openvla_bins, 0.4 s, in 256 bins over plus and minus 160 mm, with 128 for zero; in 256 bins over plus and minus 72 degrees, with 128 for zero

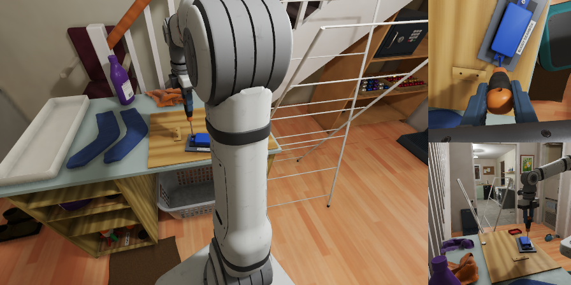R -90 -129 659, 2 72 70, 42 63 -65, 27. Camera 567, 0 -71 -70

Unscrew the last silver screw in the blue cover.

129 128 129 129 185 184 39
